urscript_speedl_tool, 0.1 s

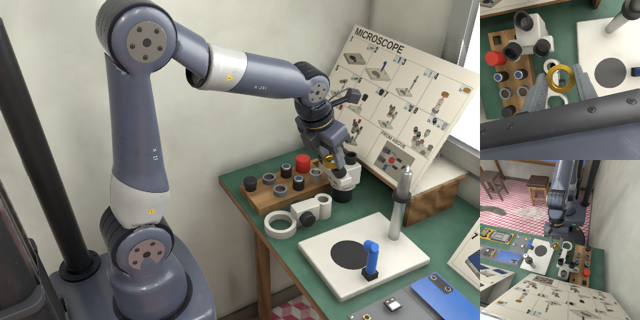R 173 561 796, 31 92 22, 57 0 -82, 39. Base. Camera 766, -3 57 82, 100 6 0

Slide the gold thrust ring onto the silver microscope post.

speedl(in_tool([0.143, 0.167, -0.053, -0.29, 0.02, 0.61]), a=5)
rq_move(187)
set_base([0.000, 0.000, 0.00])
